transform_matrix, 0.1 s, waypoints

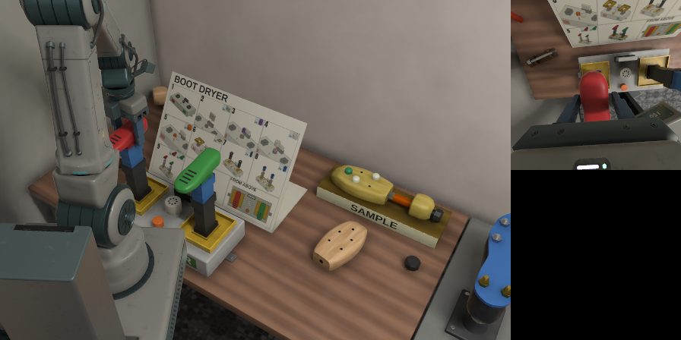R 389 28 262, 1 0 -100, -52 -86 0, 58. Base. Camera -573 -309 1059, 73 3 -68, 5 -100 1
matrix: 0.857 -0.516 0.011 0.389 -0.516 -0.857 -0.003 0.028 0.011 -0.003 -1.000 0.262; gripper: 0.058
base: 0.000 0.000 0.000

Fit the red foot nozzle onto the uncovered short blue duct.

matrix: 0.856 -0.516 0.007 0.389 -0.516 -0.856 -0.006 0.028 0.009 0.001 -1.000 0.270
